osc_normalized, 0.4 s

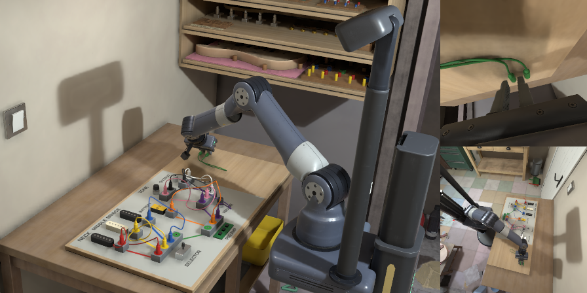R 616 -347 44, 5 -71 -71, 100 8 0, 17. Base. Camera -272 1505 1035, 37 -82 -43, -90 -43 5

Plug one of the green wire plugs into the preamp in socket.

[-0.001, 0.002, -0.059, 0.000, 0.000, 0.000, 0.68, 0.000, 0.000, 0.000]
